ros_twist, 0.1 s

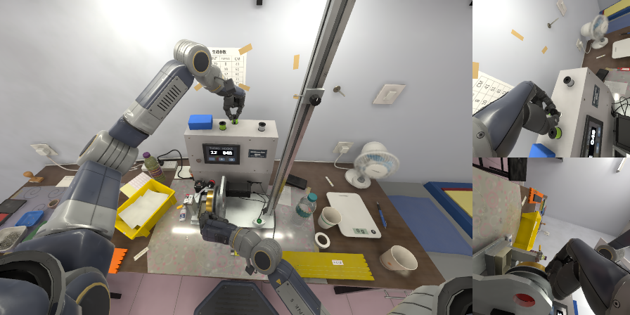R 352 110 959, 85 36 -38, -34 93 12, 0, tips 21 44 80, 18 45 123, 6 43 75, -10 40 66, -22 39 59. L 619 36 1200, 10 1 -100, -69 72 -6, 4, tips 15 -32 124, 17 -58 125, 7 -44 64, -10 -41 57, -21 -41 51. Base. Head 3 46. Camera 115 4 1504, 69 4 -72, 5 -100 0

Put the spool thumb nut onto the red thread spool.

right_twist: {linear: {x: 0.000, y: 0.000, z: 0.000}, angular: {x: 0.00, y: 0.00, z: 0.00}}
right_gripper: {position: 0.000}
right_thumb: {thumb_x: 0.000, thumb_y: 0.000, thumb_z: 0.000}
right_index: {index_x: 0.000, index_y: 0.000, index_z: 0.000}
right_middle: {middle_x: 0.000, middle_y: 0.000, middle_z: 0.000}
right_ring: {ring_x: 0.000, ring_y: 0.000, ring_z: 0.000}
right_little: {little_x: 0.000, little_y: 0.000, little_z: 0.000}
left_twist: {linear: {x: -0.182, y: 0.092, z: -0.010}, angular: {x: 0.24, y: -0.54, z: -0.39}}
left_gripper: {position: 0.000}
left_thumb: {thumb_x: 0.000, thumb_y: 0.000, thumb_z: 0.000}
left_index: {index_x: 0.000, index_y: 0.000, index_z: 0.000}
left_middle: {middle_x: 0.000, middle_y: 0.000, middle_z: 0.000}
left_ring: {ring_x: -0.001, ring_y: -0.011, ring_z: -0.010}
left_little: {little_x: -0.005, little_y: -0.013, little_z: -0.012}
cmd_vel: {linear: {x: 0.000, y: 0.000}, angular: {z: 0.00}}
head: {pan: 0.00, tilt: 0.00}
